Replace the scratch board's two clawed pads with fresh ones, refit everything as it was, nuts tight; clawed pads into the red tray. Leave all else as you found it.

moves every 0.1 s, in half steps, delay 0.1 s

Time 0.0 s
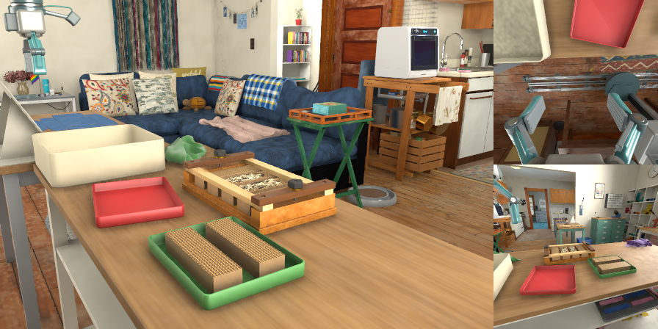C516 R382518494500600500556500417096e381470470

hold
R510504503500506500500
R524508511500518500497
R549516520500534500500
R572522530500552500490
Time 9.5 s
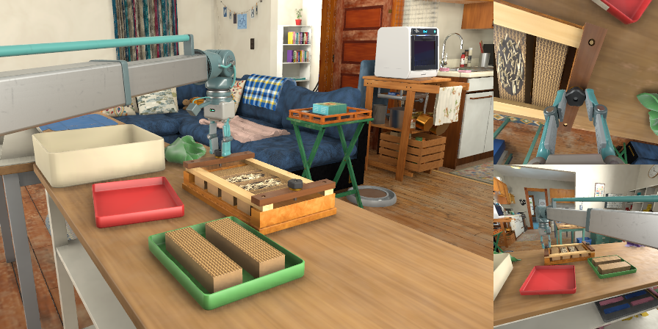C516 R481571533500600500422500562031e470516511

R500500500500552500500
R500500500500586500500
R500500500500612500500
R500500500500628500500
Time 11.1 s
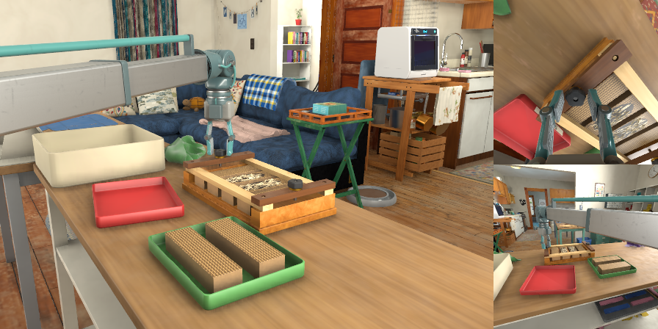C516 R481571533500600500593500464040e470516511

R500500500500636500500
R500500500500638500500
R500500500500638500500
R500500500500638500500
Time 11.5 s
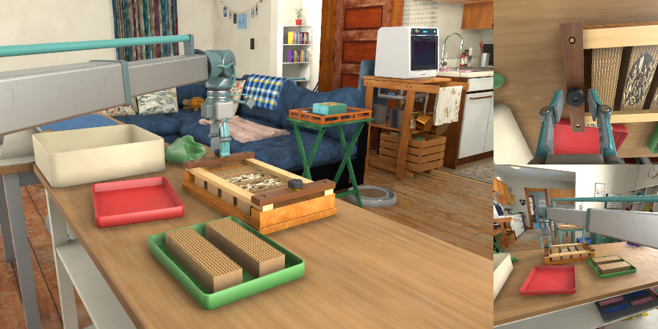C516 R481571533500600500546500411040e470516511

R500500500500636500500
R500500500500636500500
R500500500500636500500
R500500500501636498500
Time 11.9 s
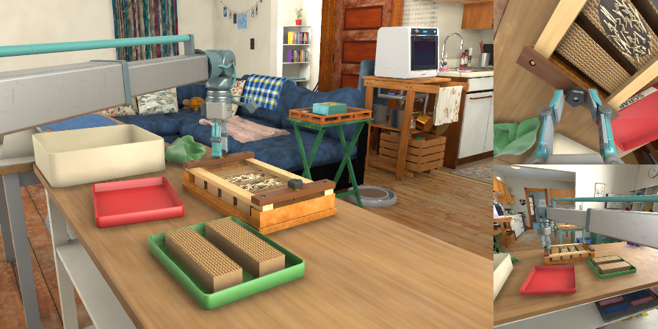C516 R481571533500600500465500406040e470516511

R500500500501638498500
R500500500500638500500
R500500500500634500500
R500500500500614500500
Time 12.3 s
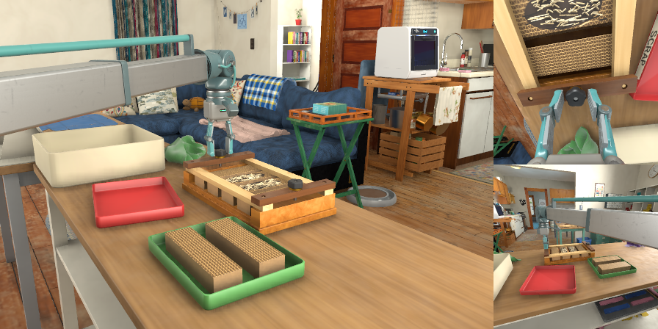C516 R481571533500600500407500463040e470516511

R500500500500584500487
R500500500500528500500
R500500500500474500500
R500500500500422500500
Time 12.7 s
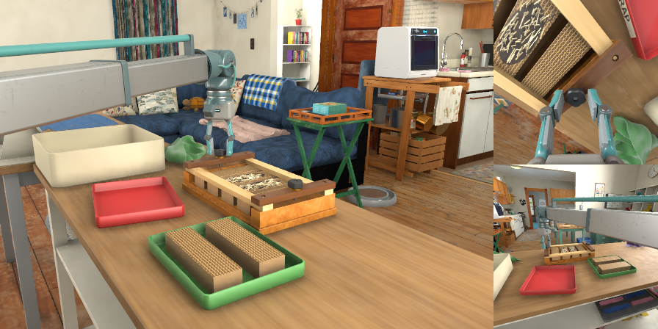C516 R481572533500600500401500514037e470516511

R500500500500390500500
R500500500500370500500
R500500500500364500500
R500500500500362500493
